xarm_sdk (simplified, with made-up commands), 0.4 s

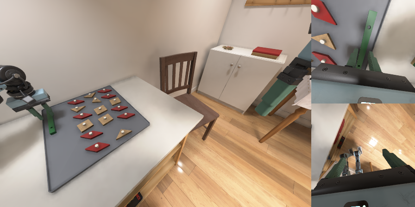R 385 -276 276, 0 0 -100, 0 -100 0, 110. L 571 537 47, 0 0 -100, -67 74 0, 31. Base. Head 0 41. Camera 233 1 422, 75 1 -66, 1 -100 0
right.set_servo_cartesian([385.4, -276.5, 275.6, 180.0, 0.0, 0.0])
right.set_gripper_position(850)
left.set_servo_cartesian([570.6, 536.6, 47.2, 179.8, 0.1, -137.7])
left.set_gripper_position(238)
base.move(0.0, 0.0, 0.0)
head.move(0.5, 41.2)

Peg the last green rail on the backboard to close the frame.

right.set_servo_cartesian([385.5, -276.5, 275.5, 180.0, 0.0, 0.0])
left.set_servo_cartesian([570.6, 536.9, 40.4, 179.9, 0.2, -137.7])
base.move(0.0, -0.1, 0.0)
